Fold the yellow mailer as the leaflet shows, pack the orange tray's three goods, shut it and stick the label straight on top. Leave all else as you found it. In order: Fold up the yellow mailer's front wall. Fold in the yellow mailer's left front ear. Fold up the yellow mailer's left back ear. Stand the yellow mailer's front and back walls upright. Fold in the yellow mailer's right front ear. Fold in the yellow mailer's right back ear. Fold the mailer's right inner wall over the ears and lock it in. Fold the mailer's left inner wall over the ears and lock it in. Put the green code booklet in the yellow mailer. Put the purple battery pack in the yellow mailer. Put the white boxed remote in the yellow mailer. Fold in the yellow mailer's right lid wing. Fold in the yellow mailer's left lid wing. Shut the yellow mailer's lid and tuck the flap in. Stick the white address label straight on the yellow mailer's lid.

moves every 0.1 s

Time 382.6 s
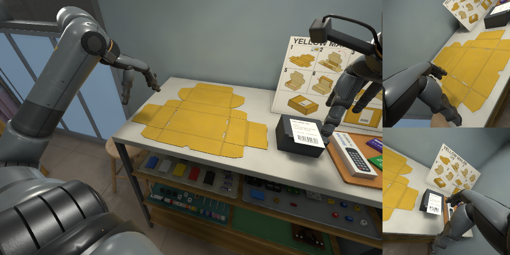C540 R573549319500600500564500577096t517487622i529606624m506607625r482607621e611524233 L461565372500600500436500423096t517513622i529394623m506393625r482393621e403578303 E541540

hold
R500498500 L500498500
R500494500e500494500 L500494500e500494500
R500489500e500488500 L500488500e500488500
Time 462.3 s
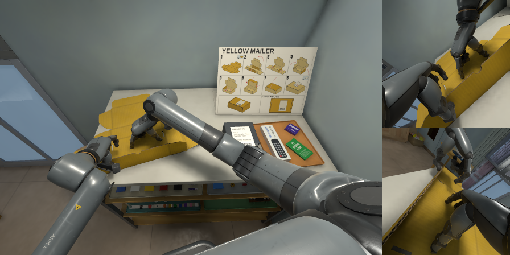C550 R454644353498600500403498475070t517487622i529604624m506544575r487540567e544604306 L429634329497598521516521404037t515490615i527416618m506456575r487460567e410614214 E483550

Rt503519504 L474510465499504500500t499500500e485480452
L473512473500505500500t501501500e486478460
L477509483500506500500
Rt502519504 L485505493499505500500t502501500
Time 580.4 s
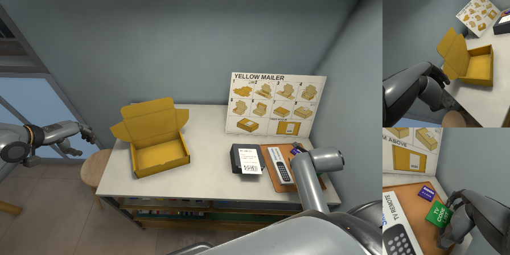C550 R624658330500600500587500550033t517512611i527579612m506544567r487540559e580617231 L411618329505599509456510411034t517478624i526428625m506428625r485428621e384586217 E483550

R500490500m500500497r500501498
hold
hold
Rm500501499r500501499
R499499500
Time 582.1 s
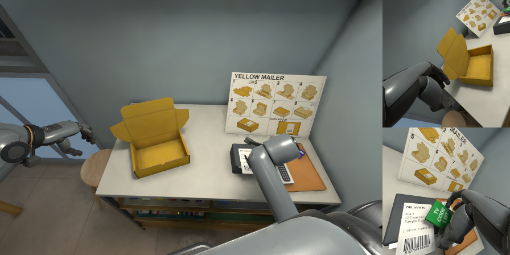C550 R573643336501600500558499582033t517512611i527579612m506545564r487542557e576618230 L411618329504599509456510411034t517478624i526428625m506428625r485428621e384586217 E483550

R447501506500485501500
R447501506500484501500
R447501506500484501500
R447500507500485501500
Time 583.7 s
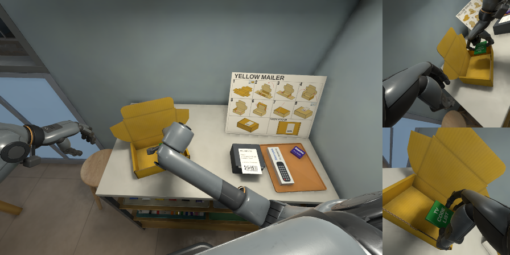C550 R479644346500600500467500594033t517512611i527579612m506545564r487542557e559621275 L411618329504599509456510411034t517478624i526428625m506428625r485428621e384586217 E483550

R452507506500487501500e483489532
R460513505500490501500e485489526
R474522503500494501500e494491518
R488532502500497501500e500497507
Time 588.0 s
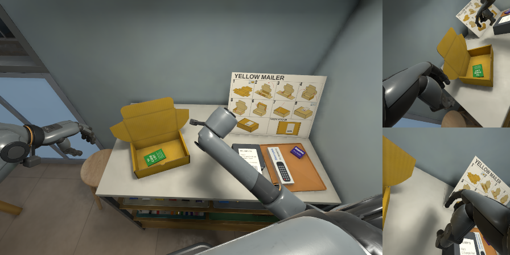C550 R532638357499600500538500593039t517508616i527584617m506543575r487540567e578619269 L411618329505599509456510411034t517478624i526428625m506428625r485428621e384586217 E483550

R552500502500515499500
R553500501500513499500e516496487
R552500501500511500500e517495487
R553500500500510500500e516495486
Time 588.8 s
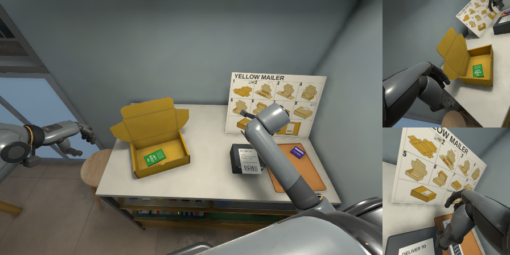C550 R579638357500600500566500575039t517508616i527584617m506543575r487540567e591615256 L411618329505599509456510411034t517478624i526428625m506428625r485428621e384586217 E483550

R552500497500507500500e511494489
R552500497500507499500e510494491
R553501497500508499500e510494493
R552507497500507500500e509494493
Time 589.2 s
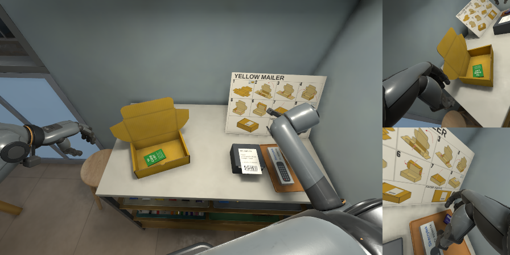C550 R602638356500600500574501567039t517508616i527584617m506543575r487540567e596612252 L411618329505599509456510411034t517478624i526428625m506428625r485428621e384586217 E483550

R549513497501506500500e507495492
R545522496501504499500e505496492
R540528495500503499500e504497493
R530524496
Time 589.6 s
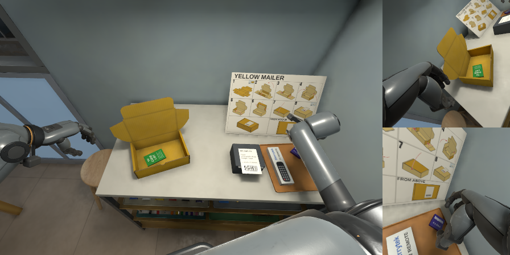C550 R622647355499600500578501562039t517508616i527584617m506543575r487540567e598610250 L411618329505599509456510411034t517478624i526428625m506428625r485428621e384586217 E483550

R520518497
R509509498
R502502499
hold
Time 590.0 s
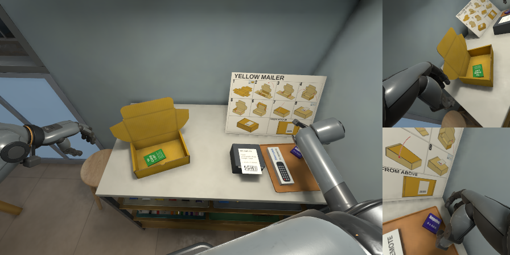C550 R628652354500600500578500562039t517508616i527584617m506543575r487540567e599610249 L411618329505599509456510411034t517478624i526428625m506428625r485428621e384586217 E483550

R499500500500501500500
hold
hold
R501511501
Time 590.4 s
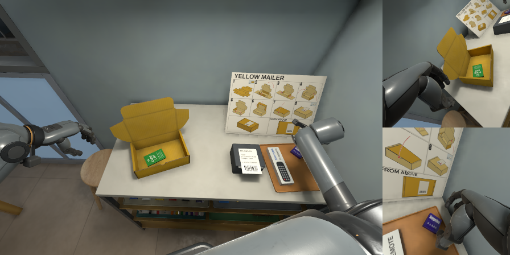C550 R628652354500600500579500561039t517508616i527584617m506543575r487540567e598610249 L411618329505599509456510411034t517478624i526428625m506428625r485428621e384586217 E483550

R501522502
R501525503
R501523503
R500520501
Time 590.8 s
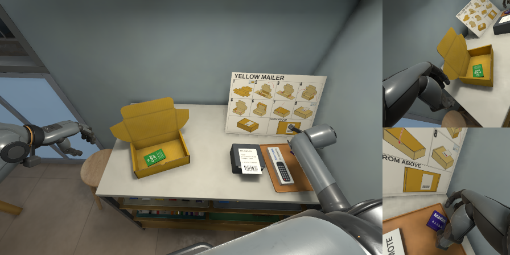C550 R628662355500600500579501561039t517508616i527584617m506543575r487540567e596611250 L411618329505599509456510411034t517478624i526428625m506428625r485428621e384586217 E483550

R500517500
R500516500
R500514500t500503496i500498496
R500509499t500505493i500495493
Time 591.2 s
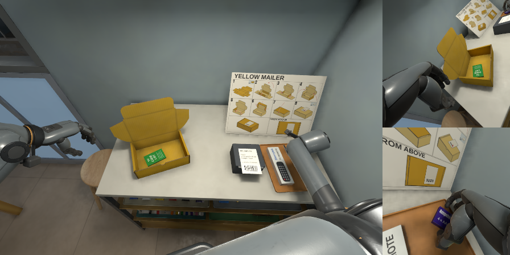C550 R628669355500600500579500561038t517509615i527583616m506543575r487540567e595613251 L411618329505599509456510411034t517478624i526428625m506428625r485428621e384586217 E483550

R500504500i500495493
R500502500t500505495i500495496
Rt500505497i500495498
R500502500t500505498
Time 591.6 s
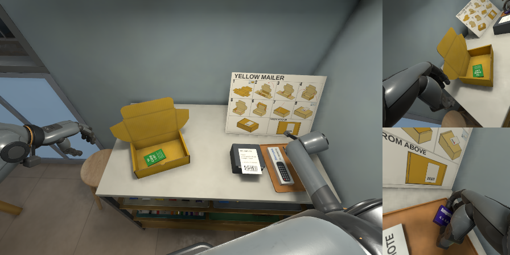C550 R628670355500600500579500561028t517515608i527576609m506543575r487540567e594613251 L411618329505599509456510411034t517478624i526428625m506428625r485428621e384586217 E483550

R500502500t500503500
Rt500502500
Rt501504500i500496499m500500497r500500498
R500497500t501506499i500494498r500500497
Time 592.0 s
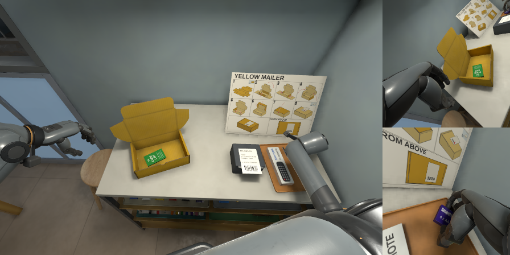C550 R628671355500600500579500561026t517517608i527575609m506543573r487540566e594613252 L411618329505599509456510411034t517478624i526428625m506428625r485428621e384586217 E483550

R500493500m500500497
R500489500t500507499i499493499m500500497r500500497
R500485500m500500497r500500497
R500479500m500500497e507495497
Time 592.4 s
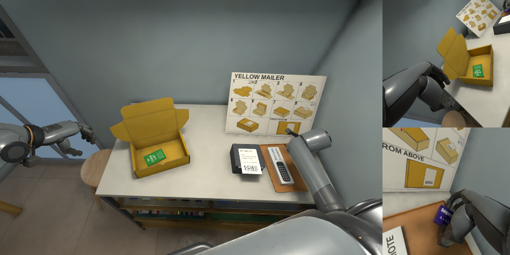C550 R628665355500600500579500561025t516517608i526574609m506544570r487540562e595612251 L411618329505599509456510411034t517478624i526428625m506428625r485428621e384586217 E483550

R500475500m500500497r500500497
R501477500
R501482500t502507499i500494498m500500497r500501497
R500490500
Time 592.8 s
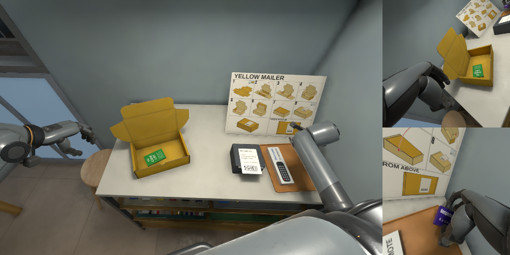C550 R628656355500600500579500562024t516518608i526573609m506544566r487541559e597611250 L411618329505599509456510411034t517478624i526428625m506428625r485428621e384586217 E483550

hold
Rm500501498r500501499
hold
R499498500
R494490500r500501499
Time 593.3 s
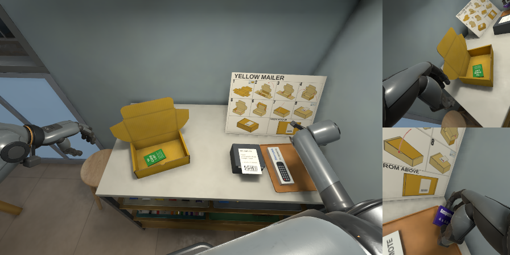C550 R628655355500600500579500561025t517518609i526573609m506545564r487542557e597610250 L411618329505599509456510411034t517478624i526428625m506428625r485428621e384586217 E483550

R488481500500499500500
R477473500500497500500
R465470500500495500500
R456479500500491500500e500500496
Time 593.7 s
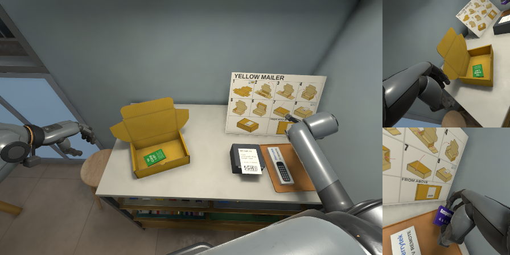C550 R616644355500600501575500566025t517518609i526573609m506545564r486543556e597611249 L411618329504599509456510411034t517478624i526428625m506428625r485428621e384586217 E483550

R450491500500487500500e499500495
R448499500499486500500e497502496
R447501501499485500500
R448501501500485501500
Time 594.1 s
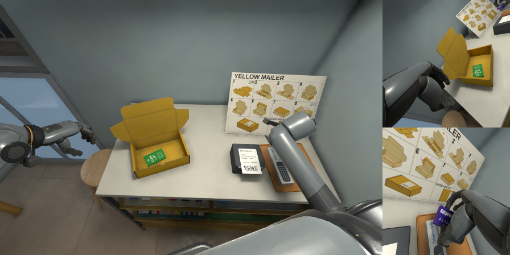C550 R593643355501600500559500581025t517518609i526573609m506545564r486543556e596611248 L411618329504599509456510411034t517478624i526428625m506428625r485428621e384586217 E483550

R448500500500485501500
R447500500500484500500
R447501500500485500500e498502507
R448501500500485501500
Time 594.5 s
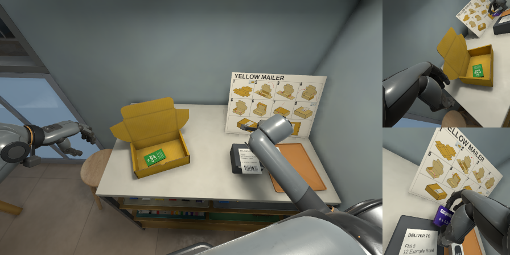C550 R569643355501600500539500592025t517518609i526573609m506545564r486543556e594613250 L411618329505599509456510411034t517478624i526428625m506428625r485428621e384586217 E483550

R448501501500485501500
R448501501500485501500
R447500500500484501500
R447500500500484501500
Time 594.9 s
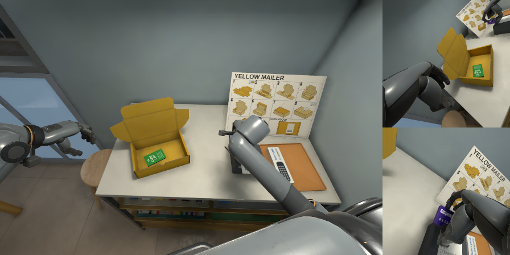C550 R546644355500600500516500599025t517518609i526573609m506545564r486543556e591615256 L411618329504599509456510411034t517478624i526428625m506428625r485428621e384586217 E483550

R447500500500484500500e491503520
R448500500500484500500e491502522
R448500501500484501500
R448500501500484501500
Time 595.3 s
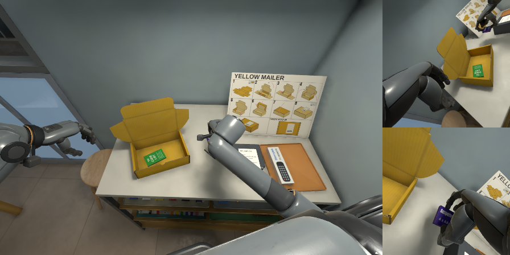C550 R523644355500600500491500600025t517518609i526573609m506545564r486543556e586616265 L411618329504599509456510411034t517478624i526428625m506428625r485428621e384586217 E483550

R448499500500484500500
R448499500500484500500
R447500500500484501500
R447501500500485501500
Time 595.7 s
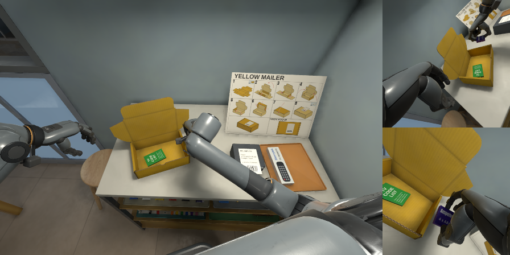C550 R500644355500600500468500595025t517518609i526573609m506545564r486543556e577617275 L411618329504599509456510411034t517478624i526428625m506428625r485428621e384586217 E483550

R450504500500486501500
R453509500500488501500
R461514500500491501500
R476523500500495501500t502508497e489499506
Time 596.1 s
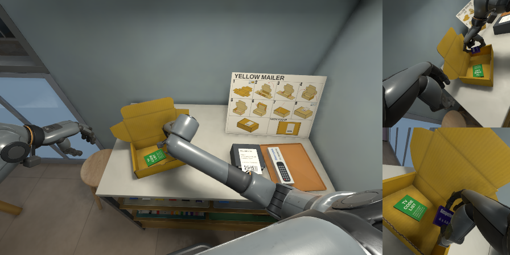C550 R481649355500600500452500588025t517518609i526573609m506545564r486543556e566617283 L411618329505599509456510411034t517478624i526428625m506428625r485428621e384586217 E483550

R491532500500498500500
R499536500
R501536499
R501529500
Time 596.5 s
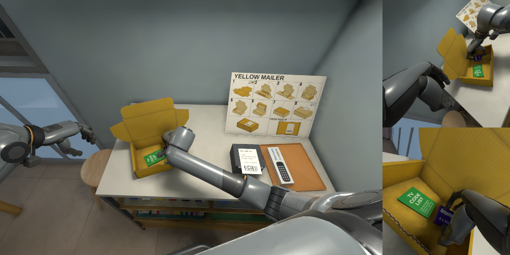C550 R479665355500600500452501588025t517518608i526574609m506545564r486543556e564618282 L411618329504599509456510411034t517478624i526428625m506428625r485428621e384586217 E483550

R501522500
R501516499
R501512499
R500506500
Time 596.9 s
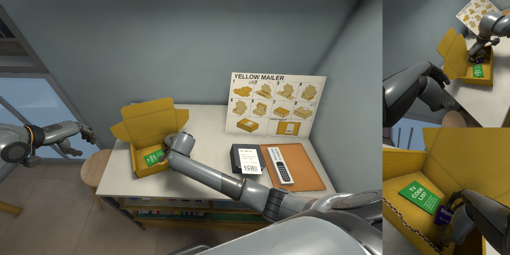C550 R479670355500600500452500588024t517519607i527575609m506545564r486543556e563619281 L411618329504599509456510411034t517478624i526428625m506428625r485428621e384586217 E483550

R501505500
Rt502506500
hold
Rt502504500i500494499
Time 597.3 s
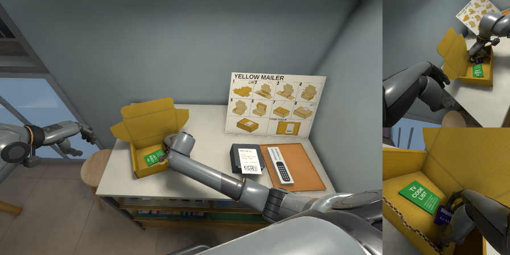C550 R479670355500600500452500588025t517519606i527575609m506545564r486543556e563619281 L411618329505599509456510411034t517478624i526428625m506428625r485428621e384586217 E483550

Rt501502500i500498500
Rt500499500i500501500
Ri500501500
Rt500497500i500501499
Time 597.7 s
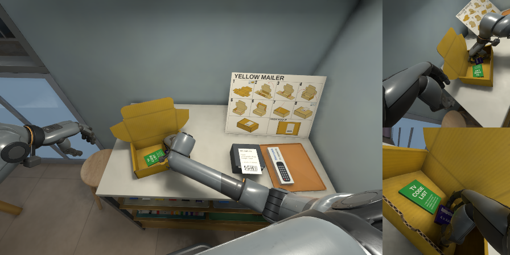C550 R479671355500600500452500588026t517518607i527577609m506545564r486543556e563619281 L411618329505599509456510411034t517478624i526428625m506428625r485428621e384586217 E483550

Rt500497501i500502500
Rt500495503i500503503
Ri500503504
Ri500501502m500499503r500499502
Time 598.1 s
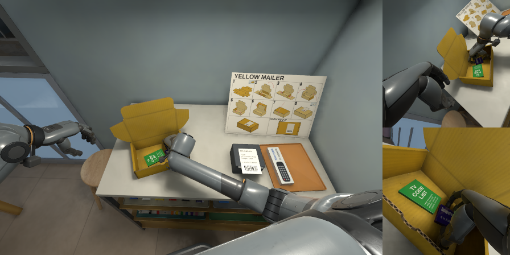C550 R479671355500600500452500588032t517513609i527579612m506545564r486543556e563619281 L411618329505599509456510411034t517478624i526428625m506428625r485428621e384586217 E483550

Rr500499503
R500500500i500502500
R500494500
R500486500
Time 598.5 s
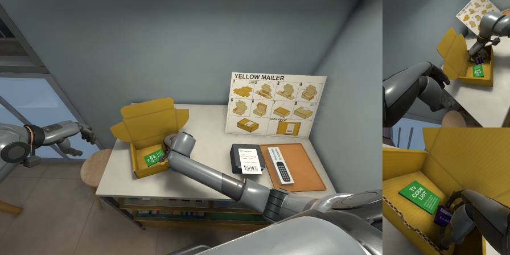C550 R479669355500600500452500588033t517513610i527581612m506544567r487542559e564619280 L411618329505599509456510411034t517478624i526428625m506428625r485428621e384586217 E483550

R500478500m500500503r500499503
R499473500i500499500m500500506r500499505
R500466501m500500506r500499505
R500459501m500500505r500499504e503496510
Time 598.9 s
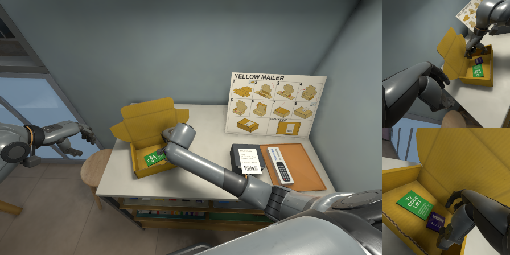C550 R479656355500600500452500588032t517513610i527580612m506543573r487541564e564618282 L411618329505599509456510411034t517478624i526428625m506428625r485428621e384586217 E483550

R500458500500500500500e502495511
R500460500r500500502e499495510
R500468500e498496509
R500479500
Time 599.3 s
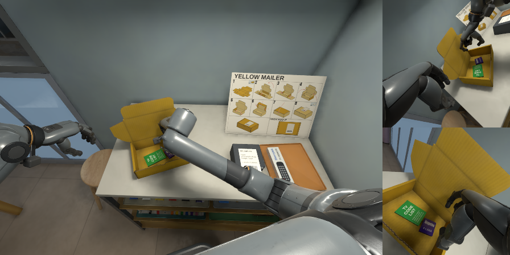C550 R479640355500600500452499588032t517513610i527580612m506543574r487540567e565616286 L411618329505599509456510411034t517478624i526428625m506428625r485428621e384586217 E483550

R500489500
hold
hold
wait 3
Rt500498503i500503504m500500504r500500501
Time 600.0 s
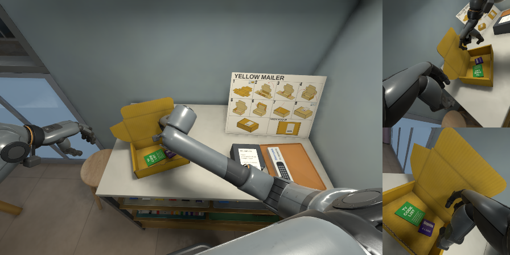C550 R479639355500600500452500588032t517513610i527580612m506543575r487540567e564616287 L411618329505599509456510411034t517478624i526428625m506428625r485428621e384586217 E483550

Rt500491510i501511510m500503520r500499513
Rt500482513i502520512m500524542r500513540
Rt500479509i502518507m500556544r497544552
Rt500483502i501510502m500553528r495560540
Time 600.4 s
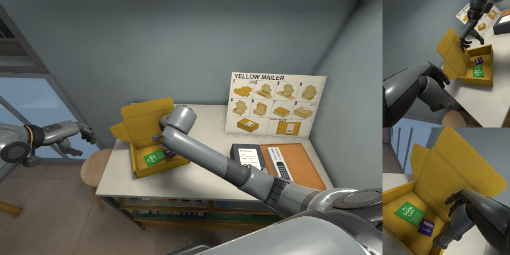C550 R479639355500600500452500588081t516493623i529602624m506579623r486564616e564616287 L411618329505599509456510411034t517478624i526428625m506428625r485428621e384586217 E483550

Ri500504500m500536508r496549515
Ri500504499m500518500r498525501
Rr499513498
R500500500m500507499
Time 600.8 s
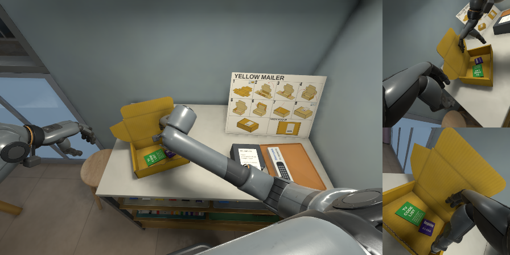C550 R479639355500600500452500588096t516487622i529606623m506606625r482604622e564616287 L411618329505599509456510411034t517478624i526428625m506428625r485428621e384586217 E483550

R501500500t500510502i499494501m500499499r500500499
R507500499500504500500t500512502i499487502m500491500r501491499
R516500498500508500500i499485501m500488500r501489499
R526500496500512500500t500506500i500495500m500488500r501489500
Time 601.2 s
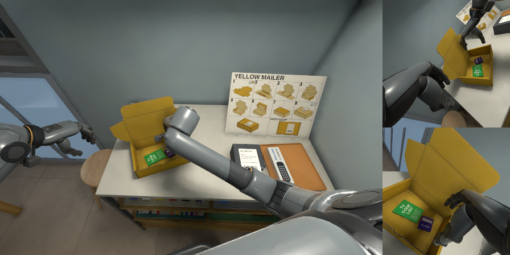C550 R484639354500600500459500591079t517499624i528592625m506596625r483596621e566616285 L411618329505599509456510411034t517478624i526428625m506428625r485428621e384586217 E483550

R534499495500516500500t500505500i500497500m500495500r500495500
R537499494500518500500t500504500i500498500m500495500r500496500
R536500495500518500500t500507501i500494500m500498500
R536500495500518500500t500501500i500499500m500498500
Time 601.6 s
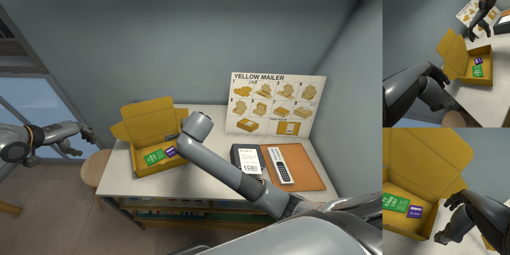C550 R500638352499600500485499599068t517505624i527589625m506591624r483591621e571619276 L411618329505599509456510411034t517478624i526428625m506428625r485428621e384586217 E483550

R536500495500518499500m500499500
R537500495500518499500i500501500
R537500495500518499500
R537500495500518499500e510500485
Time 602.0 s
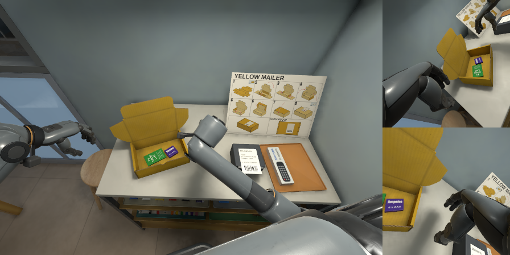C550 R517638350500600501513499599070t517503624i527589625m506590625r483591621e575620268 L411618329505599509456510411034t517478624i526428625m506428625r485428621e384586217 E483550

R537499494500518500500
R537500495500517500500
R536500495500517499500
R535500495500518499500
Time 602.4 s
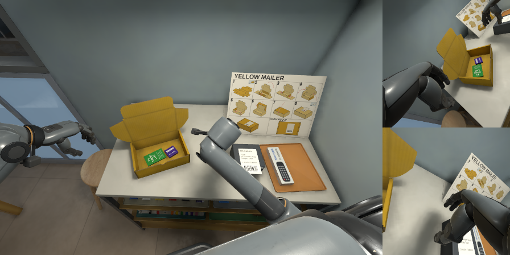C550 R533638348500600501539499592070t517503624i527589625m506590625r483591621e578620260 L411618329505599509456510411034t517478624i526428625m506428625r485428621e384586217 E483550

R535499495500518500500
R534500495500518499500
R534500495500518499500
R533500496500518500500e501500494
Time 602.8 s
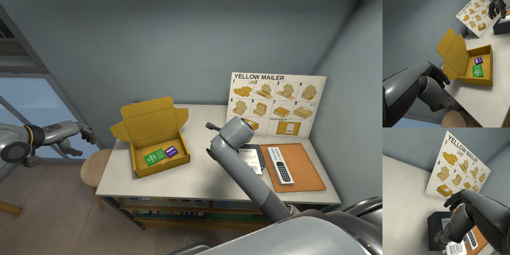C550 R548638346500600501563499578070t517503624i527589625m506590625r483591621e578620255 L411618329505599509456510411034t517478624i526428625m506428625r485428621e384586217 E483550

R533500496499518500500
R533500496499517499500
R533501496500517499500
R532501495500518499500
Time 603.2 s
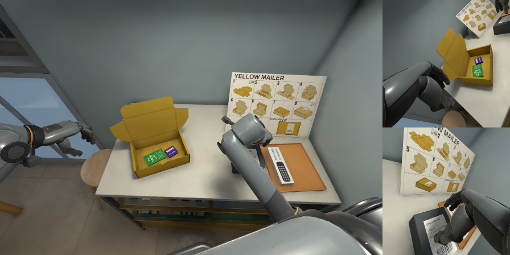C550 R563638344500600501582499558070t517503624i527589625m506590625r483591621e578621252 L411618329505599509456510411034t517478624i526428625m506428625r485428621e384586217 E483550

R532500495500518499500
R533500496500518499500
R533501496500518500500e500500501
R535504495500518500500
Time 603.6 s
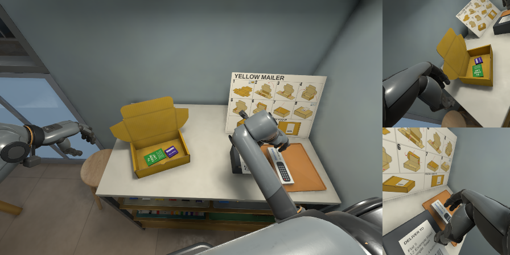C550 R578638342500600501594499533070t517503624i527589625m506590625r483591621e577621252 L411618329505599509456510411034t517478624i526428625m506428625r485428621e384586217 E483550

R538509495500518499500
R539517494500516499500
R539523494500514499500
R532521495500511500500
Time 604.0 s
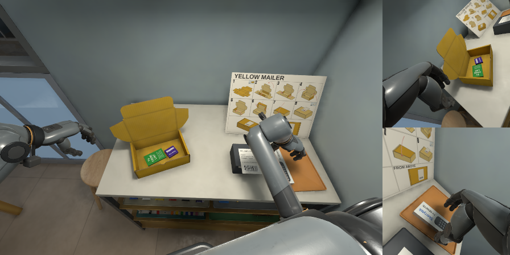C550 R595646340501600500600499510070t517503624i527589625m506590625r483591621e577621250 L411618329505599509456510411034t517478624i526428625m506428625r485428621e384586217 E483550

R522516497500507500500
R510508499500503499500
R503502499
hold
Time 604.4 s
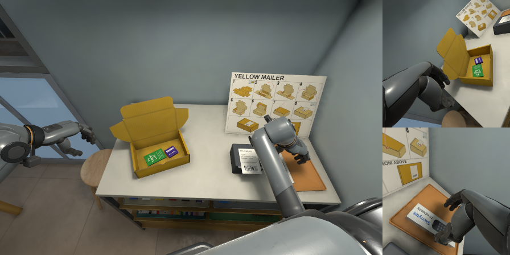C550 R599649339501600500600499505070t517503624i527589625m506590625r483591621e577621250 L411618329505599509456510411034t517478624i526428625m506428625r485428621e384586217 E483550

hold
R500507502e503499500
R501515503
R502517503
